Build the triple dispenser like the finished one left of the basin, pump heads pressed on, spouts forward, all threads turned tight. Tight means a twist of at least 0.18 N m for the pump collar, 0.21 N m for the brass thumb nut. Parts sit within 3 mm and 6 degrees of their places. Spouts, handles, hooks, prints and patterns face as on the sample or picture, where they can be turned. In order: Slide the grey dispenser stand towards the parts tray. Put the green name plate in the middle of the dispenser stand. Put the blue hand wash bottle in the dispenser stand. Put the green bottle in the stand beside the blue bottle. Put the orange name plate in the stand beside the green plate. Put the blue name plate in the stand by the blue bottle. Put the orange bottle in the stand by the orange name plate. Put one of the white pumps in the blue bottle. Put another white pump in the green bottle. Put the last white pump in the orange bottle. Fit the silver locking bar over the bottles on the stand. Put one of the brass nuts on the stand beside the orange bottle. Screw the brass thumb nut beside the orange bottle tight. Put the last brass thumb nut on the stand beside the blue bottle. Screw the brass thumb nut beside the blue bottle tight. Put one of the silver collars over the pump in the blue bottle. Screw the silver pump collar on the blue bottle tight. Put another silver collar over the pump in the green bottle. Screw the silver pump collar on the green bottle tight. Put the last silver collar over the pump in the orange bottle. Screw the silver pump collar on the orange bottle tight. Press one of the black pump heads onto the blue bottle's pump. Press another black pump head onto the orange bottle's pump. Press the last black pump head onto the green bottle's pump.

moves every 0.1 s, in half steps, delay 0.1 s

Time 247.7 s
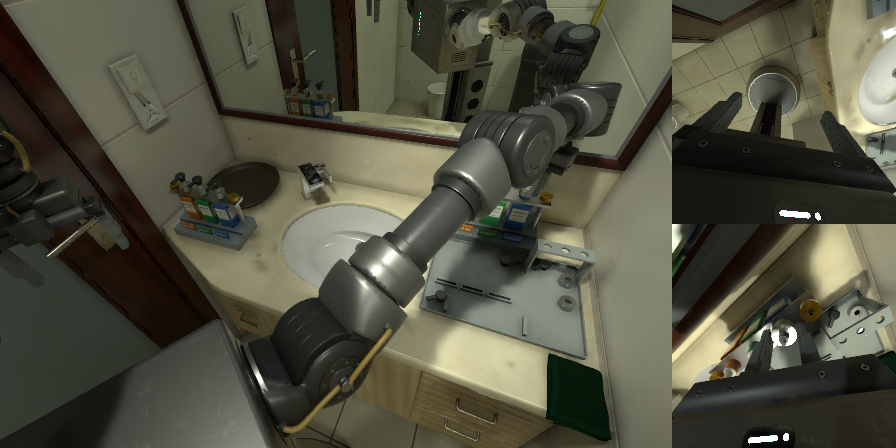C545 R607634401500600500556500417032e555567351 L394590328500600500584500554110e365514265

R499500498500624500500
R500500500500626500500
R500500500500624500500
R500500500500616500500
R498500501500576500500
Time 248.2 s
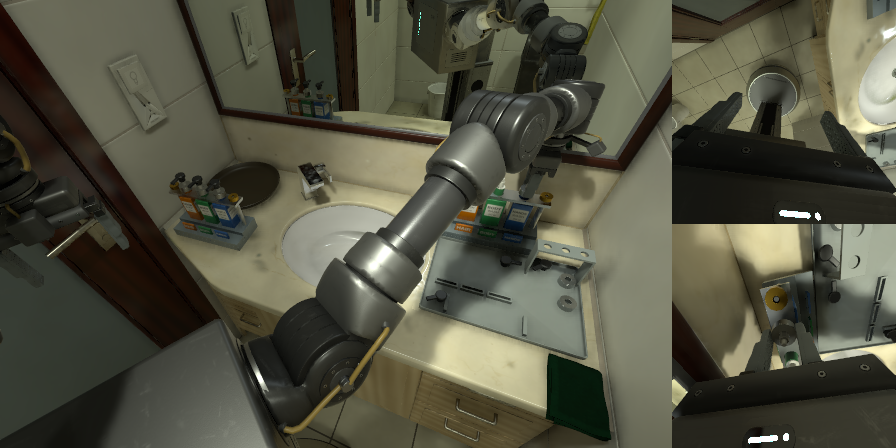C545 R607634401500600500453500412032e552560351 L394590328500600500584500554110e365514265

hold
R500500500500506500500
hold
hold
hold
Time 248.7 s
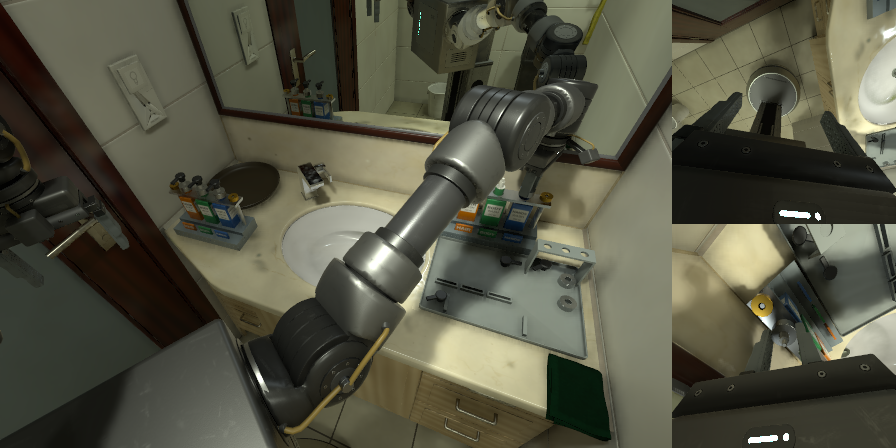C545 R607634401500600500426500433032e551560351 L394590328500600500584500554110e365514265

R500500500500496500510
R500500500500484500508
R500498500500444500500
R500498500500404500500
R499498498500380500500e503508501
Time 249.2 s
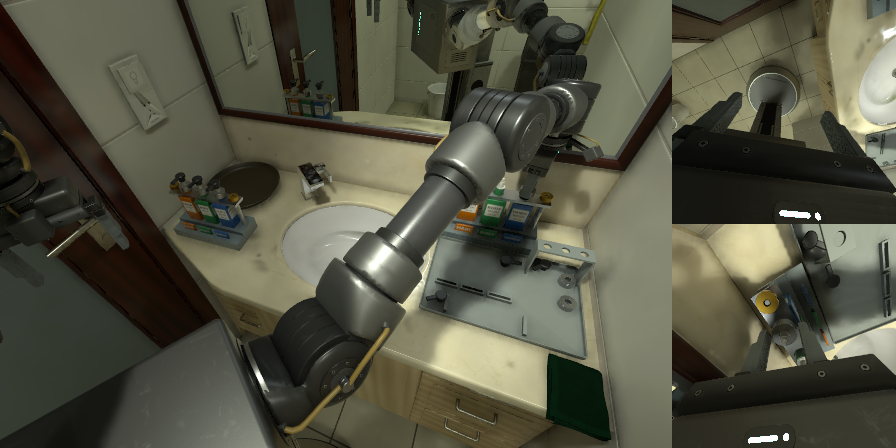C545 R607634401500600500446500416040e551560351 L394590328500600500584500554110e365514265

R499498498500376500500
R498498501500376500500
R500500500500376500500
R500500500500376500500
R499500498500376500500
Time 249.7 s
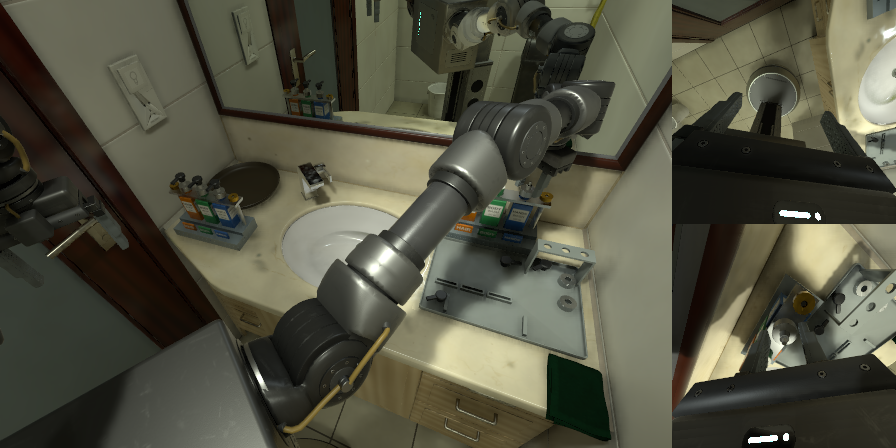C545 R607634401501600500549500413040e554565351 L394590328500600500584500554110e365515265

R499500498500376500500
R499500498501382502500
R499500498501426502500
R500500500500468500500
hold
